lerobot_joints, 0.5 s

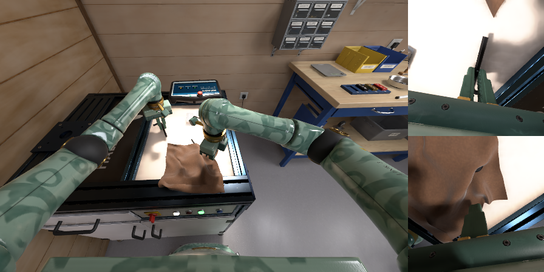R joints 72 17 -76 101 112 -124 59, 422 -30 948, 0 0 -100, 90 -44 0, 0. L joints 66 15 -42 58 90 -129 -82, 601 198 931, 0 1 -100, -43 90 1, 8. Torso joints 354. Base. Head 0 49. Camera 139 0 1388, 66 0 -75, 0 -100 0
{"right_j1.pos": 72.1, "right_j2.pos": 17.1, "right_j3.pos": -76.0, "right_j4.pos": 101.3, "right_j5.pos": 111.7, "right_j6.pos": -124.4, "right_j7.pos": 58.7, "right_grip.pos": 0, "left_j1.pos": 65.8, "left_j2.pos": 14.5, "left_j3.pos": -42.2, "left_j4.pos": 58.4, "left_j5.pos": 89.6, "left_j6.pos": -129.0, "left_j7.pos": -82.4, "left_grip.pos": 7, "t1.pos": 354.1, "forward.pos": 0.0, "left.pos": 0.0, "turn_left.pos": 0.0, "pan.pos": 0.0, "tilt.pos": 48.7}

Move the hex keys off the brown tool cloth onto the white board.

{"right_j1.pos": 71.8, "right_j2.pos": 16.8, "right_j3.pos": -78.5, "right_j4.pos": 101.9, "right_j5.pos": 109.4, "right_j6.pos": -121.6, "right_j7.pos": 69.1, "right_grip.pos": 0, "left_j1.pos": 65.4, "left_j2.pos": 14.5, "left_j3.pos": -42.1, "left_j4.pos": 57.0, "left_j5.pos": 87.6, "left_j6.pos": -126.6, "left_j7.pos": -85.8, "left_grip.pos": 0, "t1.pos": 354.1, "forward.pos": 0.2, "left.pos": -0.1, "turn_left.pos": 0.0, "pan.pos": 0.1, "tilt.pos": 48.7}
